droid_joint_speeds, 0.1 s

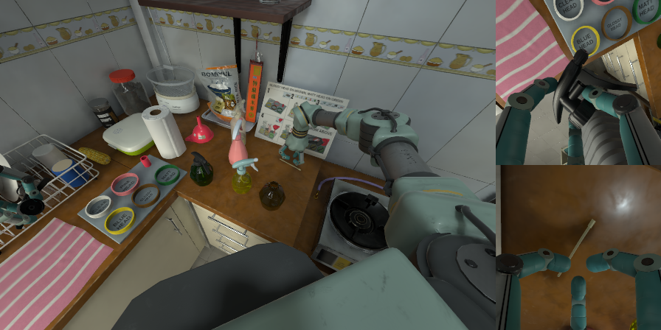R joints 75 44 -98 56 -112 81 50, 575 -417 45, 0 0 -100, -51 86 0, 22, tips 0 -19 132, 16 9 132, -16 10 133. L joints 103 68 -95 106 -113 104 -39, 467 363 300, 11 -14 -98, 70 -69 18, 42, tips 0 14 149, 30 -21 154, -29 -23 153. Torso joints 501. Base. Head -20 49. Camera 100 -26 673, 62 -23 -75, -34 -94 0

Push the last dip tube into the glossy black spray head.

[-0.21, -0.14, 0.06, -0.30, 0.07, -0.18, -0.10, 0.85, 0.000, 0.000, 0.000, 0.000, 0.000, 0.000, 0.000, 0.000, 0.000, 0.00, 0.01, 0.00, 0.01, 0.00, 0.00, 0.00, 0.81, 0.000, 0.000, 0.000, 0.000, 0.000, 0.000, 0.000, 0.000, 0.000, 0.000, 0.000, 0.000, 0.00, 0.00, 0.00]
